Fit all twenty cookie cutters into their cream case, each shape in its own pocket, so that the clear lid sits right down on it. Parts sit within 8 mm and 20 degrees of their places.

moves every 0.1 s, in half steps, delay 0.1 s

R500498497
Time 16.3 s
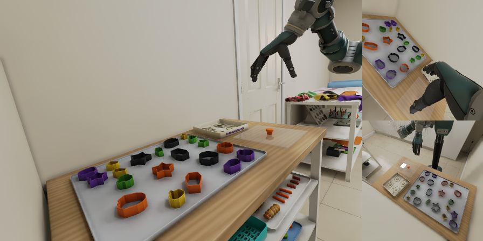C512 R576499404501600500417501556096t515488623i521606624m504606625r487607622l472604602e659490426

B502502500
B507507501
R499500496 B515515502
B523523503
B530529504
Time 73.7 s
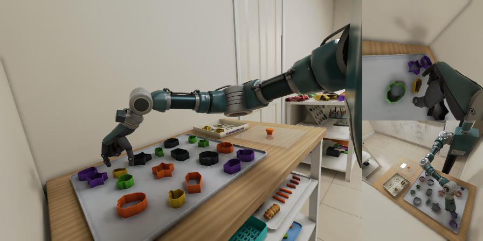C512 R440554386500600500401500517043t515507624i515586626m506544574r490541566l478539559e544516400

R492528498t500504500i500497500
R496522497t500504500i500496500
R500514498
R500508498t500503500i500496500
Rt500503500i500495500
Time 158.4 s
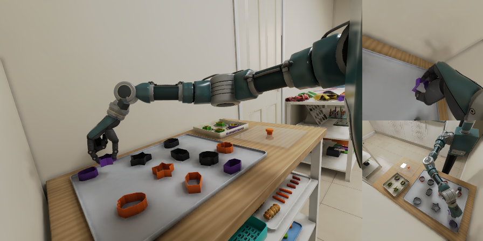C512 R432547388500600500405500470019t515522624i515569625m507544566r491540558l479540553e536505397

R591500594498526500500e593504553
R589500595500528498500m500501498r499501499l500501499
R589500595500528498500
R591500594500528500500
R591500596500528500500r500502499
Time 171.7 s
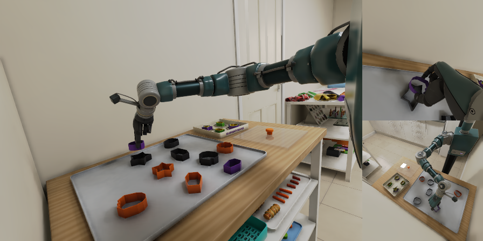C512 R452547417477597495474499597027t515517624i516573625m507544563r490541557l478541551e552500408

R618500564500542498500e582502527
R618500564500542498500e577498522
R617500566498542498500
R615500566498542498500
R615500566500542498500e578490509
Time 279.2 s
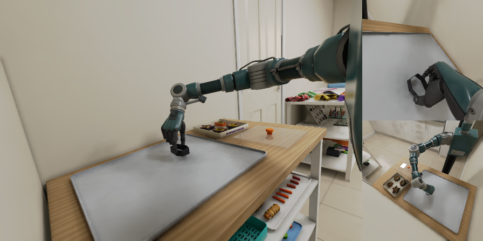C512 R489553411500600500458500409034t515511624i515577625m506543568r490540560l478540554e574496416

R525470536500538498500e547480507
R538486557500556498500t501513499m500500497r500501498l500501498e568482506
R547494569500570500500
R554498578502578500500
R553500580502582500500m500501499r500501499l500500499
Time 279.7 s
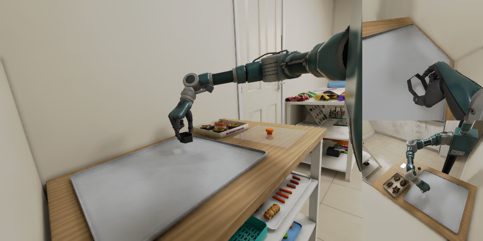C512 R497546424500600500425500434034t515511624i515577625m506544564r490541557l478542552e589491417

R551500580500582500500
R551500580500582500500e566486487
R553498582502582500500r499501499
R553496582502582500500
R553498580500582500500
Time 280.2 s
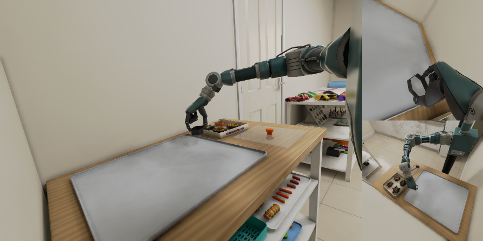C512 R512546447500600500400500504035t515511624i515577625m506544563r490542556l478542551e610489415

R553500582500582500500
R553500582500582498500
R553498582500582498500
R553498582502584498500e487490504
R555498582502584498500
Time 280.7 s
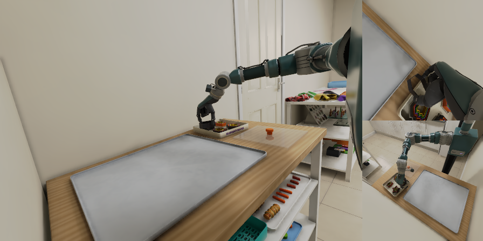C512 R526546470500600499431501572035t515511624i515577625m506544563r489543556l478542551e616488413

R554496584502584498500
R553500582500582498500
R551500580500580498500
R550500577500578498500e428494512
R544500568500570498500
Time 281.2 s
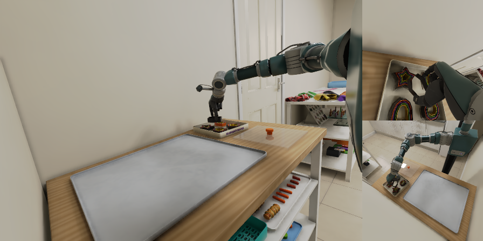C512 R541546493500600499500501600035t515511624i515577625m506544563r489543556l478542551e607487415

R536500556500560498500
R527508538500544500500
R520512524500530500500
R512516513500518498500
R504516503500508498500
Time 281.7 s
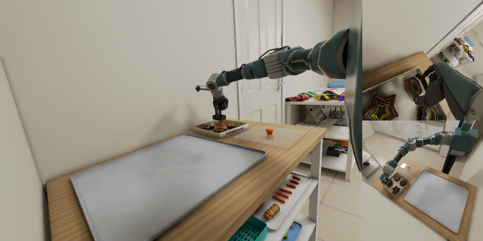C512 R551548507499600499547501588035t515511624i515577625m506544563r489543556l478542551e589488417

R500512498
R501508496
R501504496
hold
hold
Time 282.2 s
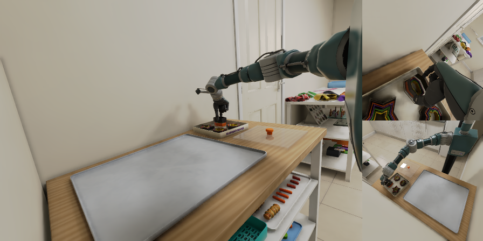C512 R551551508500600499550500587035t515511624i515577625m506544563r489543556l478542551e586490417

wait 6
R501498496502502500500
R503502496502504500500
R503504495502504500500
R501506494
R501506496
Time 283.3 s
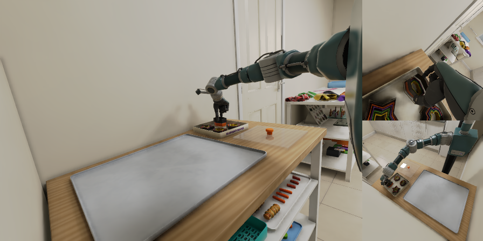C512 R551552508500600500551500586035t515511624i515577625m506544563r489543556l478542551e586490417

R501508496
R501508496
R501508496
R501508496
R501508496
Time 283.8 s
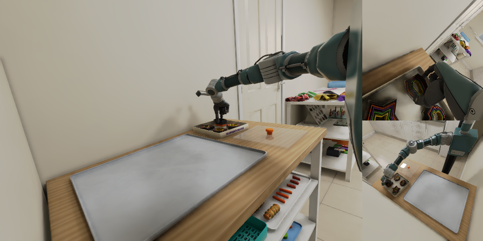C512 R551555508500600501552500586035t515511624i515577625m506544563r489543556l478542551e586492417

R501506496
R501506496
R501508496
R501508496
R501506494
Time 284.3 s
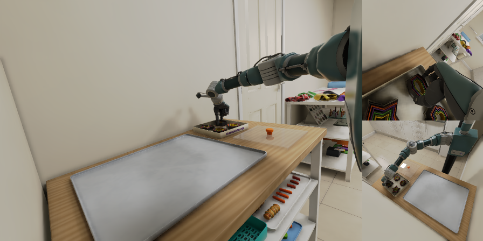C512 R551557508500600501552500586035t515511624i515577625m506544563r489543556l478542551e585493417

R501504494
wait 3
R501498496
Rt501510499i501491499
Rt500503500i500497500
Rt500499500i500501500
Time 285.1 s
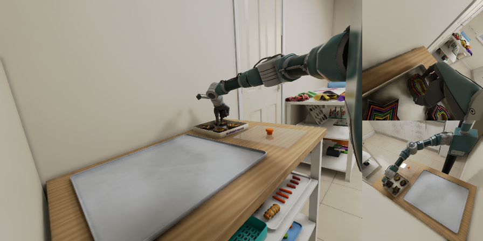C512 R551559508500600501552500586036t515511624i515578625m506544563r489543556l478542551e585494417

Rt500499500i500501500
Rt500498500i500502500
Rt500498500i500502500
Rt500497500i500503500
Rt500499500i500504500m500499503r500499502l501499502
Rm500500506r500499504l500499503
Rt500501500i500502500m500500506r501497505l501498506
R501494496m500500506r500499506l500499504
R501482496t500501500m500500505r500500504l500500503
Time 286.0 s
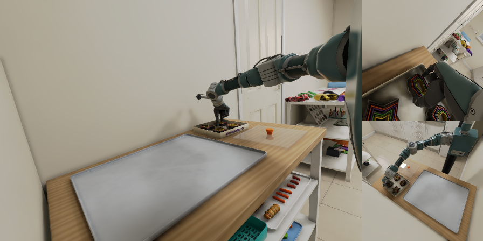C512 R551559508500600501552500586041t515508624i515584625m506544568r490541560l478541554e585494417

R501468494i500501500m500500504r500501503l500500502
R504452489500498500500r500500502
R510444480500496500500r500500502
R527454458500492500500m500500501l501500501e572468496
R540470435500486500500r500500501
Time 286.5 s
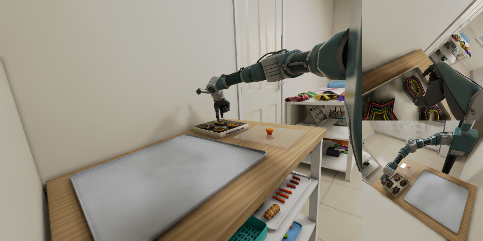C512 R552550507500600501550499586041t515508624i515585625m506544574r490540565l478540558e590489417

R554484413500480500500
R561494400498478502500l500499501
R564498393498476502500
R565500391498474500500
R565500389498474500500
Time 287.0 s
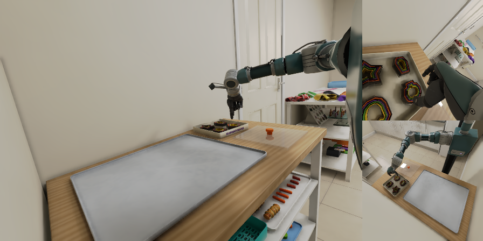C512 R566546485499600501534500594041t515508624i515585625m506544574r490540566l478539559e624488410

R567502389498474500500
R567506389498474500500e602538410
R565512391498476500500
R557514401498478500500
R551512416498480500500
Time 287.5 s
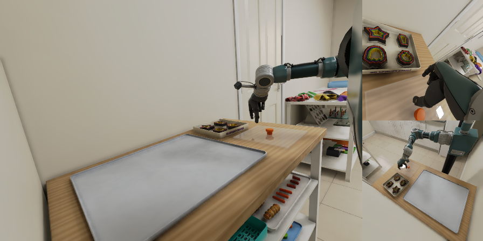C512 R584548455499600500512500599041t515508624i515585625m506544574r490540566l478539559e653497388

R537508438498486500500
R522506460500490500500e526514452
R510504482e513512474
R504502493
hold
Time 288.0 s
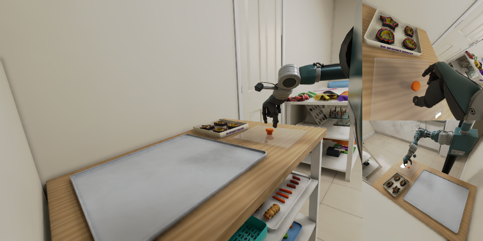C512 R593550441500600500500500600041t515508624i515585625m506544574r490540566l478539559e664501372

hold
R498498500
hold
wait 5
R498500500
hold
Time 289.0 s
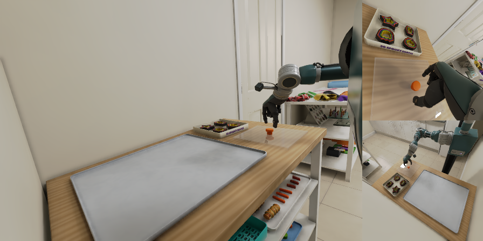C512 R593550441500600500500500600041t515508624i515585625m506544574r490540566l478539559e664501372

hold
hold
R498514500t500505500i500495500
R498528502
R498530502i500495500
R498526500t500504500i500495500
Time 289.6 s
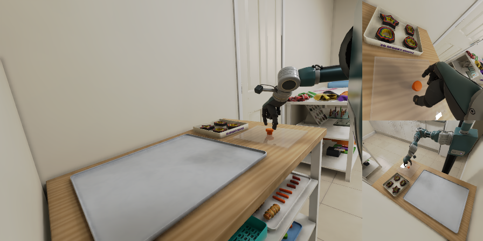C512 R593553442500600500500500600036t515512624i515581625m506544574r490540566l478539559e664501372

R498518498i500495500
R498508498t500503500i500495500
Rt500504500i500495500
R498500498t500504500i500495500
R498500498t500504500i500495500
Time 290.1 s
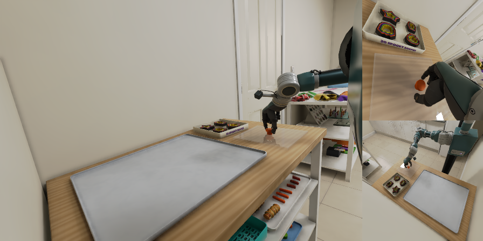C512 R593557442500600500500500600028t515516624i515574625m506544574r490540566l478539559e663500373

Rt500504500i500495500
Rt500504500i500495500
Rt500504500i499500500
Rt500504500
Rt500504500i500502500
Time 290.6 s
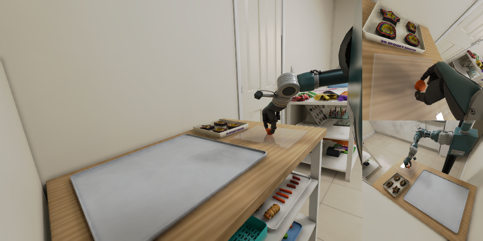C512 R592557442500600500500500600018t515523624i515569626m506544574r490540566l478539559e663500373

Rt500505500
Rt500501500i500498500
Rt500505499i500493499m500500499r500500499l501500499
Rt500509498i501489498m500500497r500500497l501500497
R498496498t501511497i502488497
R498488498t501512497i502488497m500500497r500500497l501500497
R498476498i501488497m500500497r500500497l501501497
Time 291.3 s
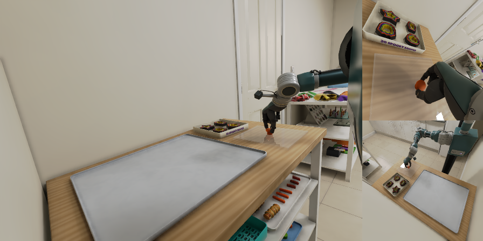C512 R592557442500600500500500600014t515526624i515568625m506544572r490540563l479539557e663500373

R500462498m500500497
R498444498m500500497r500500497l500500498e501510496
R498436500m500500497l500500498
R495448503m500500497r500501497l500500498
R490466508
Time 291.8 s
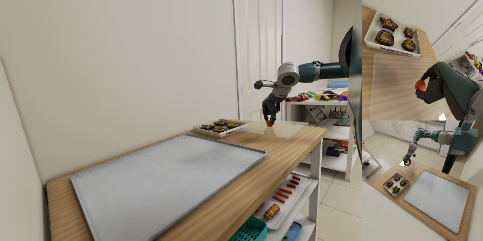C512 R592546442499600500500500600014t515527624i515568625m507544567r490540559l479540553e663502373

R475482524500502498500m500500497r500501498l500501499
R460494539500504498500
R445500552500504500500
R436500563500504500500m500501499r499501499l500501499
R432498566500506500500
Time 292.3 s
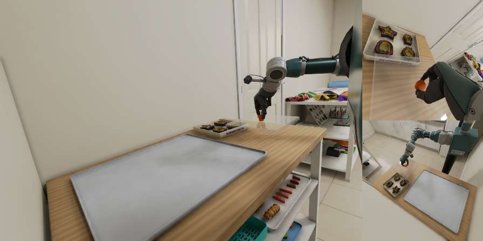C512 R584542450500600500502500600014t515527624i515568625m507544564r490541557l478541552e656497384

R430496565502506500500
R432496566502506500500
R432496566
R432496566502504502500
R434498566502506502500e417478547
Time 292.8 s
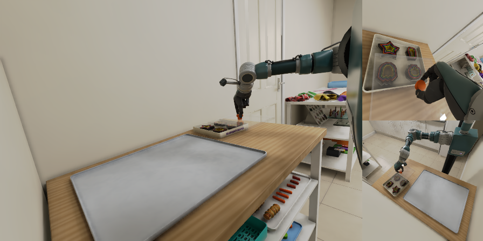C512 R566542469500600499507501600015t515527624i515568625m507545563r490542556l478542551e637490403

R436498563502506500500e414476542
R439496559502504500500
R452496547502504500500
R465500532502504500500
R480502518
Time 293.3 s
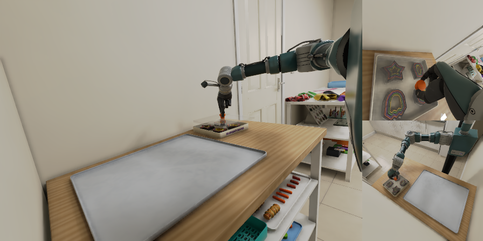C512 R549542486499600499511501599015t515527624i515568625m507545563r490542556l478542551e615485413

R491506506
R498510500
R500510498
R500506498
R501502496
